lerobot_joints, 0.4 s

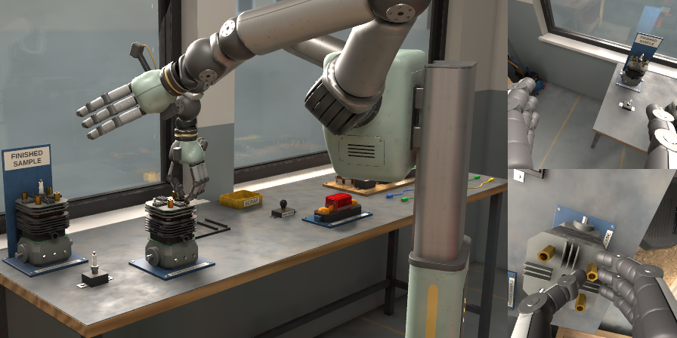R joints 116 6 -126 91 -57 24 -4, 550 -32 202, 0 -1 -100, -100 3 0, 11, tips 0 -16 145, 23 13 147, 0 13 147, -23 14 146. L joints 42 139 -42 142 -12 -1 -146, 471 421 470, 86 -7 -50, -8 -100 0, 126, tips 0 76 145, 23 -74 147, 0 -74 147, -23 -74 147. Torso joints 767. Base. Camera -253 1536 661, 36 -91 -22, -93 -37 1
{"right_j1.pos": 115.7, "right_j2.pos": 5.6, "right_j3.pos": -125.9, "right_j4.pos": 90.9, "right_j5.pos": -57.3, "right_j6.pos": 24.4, "right_j7.pos": -3.9, "right_grip.pos": 9, "right_thumb_x.pos": 0.0, "right_thumb_y.pos": -15.6, "right_thumb_z.pos": 144.8, "right_index_x.pos": 23.0, "right_index_y.pos": 12.7, "right_index_z.pos": 146.7, "right_middle_x.pos": 0.0, "right_middle_y.pos": 13.1, "right_middle_z.pos": 146.8, "right_ring_x.pos": -23.0, "right_ring_y.pos": 14.0, "right_ring_z.pos": 146.4, "left_j1.pos": 41.8, "left_j2.pos": 138.9, "left_j3.pos": -41.9, "left_j4.pos": 141.5, "left_j5.pos": -12.0, "left_j6.pos": -0.5, "left_j7.pos": -145.8, "left_grip.pos": 100, "left_thumb_x.pos": 0.0, "left_thumb_y.pos": 75.7, "left_thumb_z.pos": 144.9, "left_index_x.pos": 23.0, "left_index_y.pos": -74.1, "left_index_z.pos": 146.5, "left_middle_x.pos": 0.0, "left_middle_y.pos": -74.1, "left_middle_z.pos": 146.5, "left_ring_x.pos": -23.0, "left_ring_y.pos": -74.1, "left_ring_z.pos": 146.5, "t1.pos": 767.4, "forward.pos": 0.0, "left.pos": 0.0, "turn_left.pos": 0.0}

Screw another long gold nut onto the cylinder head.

{"right_j1.pos": 115.5, "right_j2.pos": 5.4, "right_j3.pos": -125.8, "right_j4.pos": 90.7, "right_j5.pos": -57.4, "right_j6.pos": 24.4, "right_j7.pos": -3.7, "right_grip.pos": 0, "right_thumb_x.pos": 0.0, "right_thumb_y.pos": -7.6, "right_thumb_z.pos": 141.7, "right_index_x.pos": 23.0, "right_index_y.pos": 8.5, "right_index_z.pos": 145.5, "right_middle_x.pos": 0.0, "right_middle_y.pos": 9.3, "right_middle_z.pos": 145.0, "right_ring_x.pos": -23.0, "right_ring_y.pos": 10.1, "right_ring_z.pos": 145.3, "left_j1.pos": 41.9, "left_j2.pos": 139.0, "left_j3.pos": -42.0, "left_j4.pos": 141.6, "left_j5.pos": -11.9, "left_j6.pos": -0.5, "left_j7.pos": -145.8, "left_grip.pos": 100, "left_thumb_x.pos": 0.0, "left_thumb_y.pos": 75.8, "left_thumb_z.pos": 144.9, "left_index_x.pos": 23.0, "left_index_y.pos": -74.1, "left_index_z.pos": 146.5, "left_middle_x.pos": 0.0, "left_middle_y.pos": -74.1, "left_middle_z.pos": 146.5, "left_ring_x.pos": -23.0, "left_ring_y.pos": -74.1, "left_ring_z.pos": 146.5, "t1.pos": 767.4, "forward.pos": 0.0, "left.pos": 0.0, "turn_left.pos": 0.0}
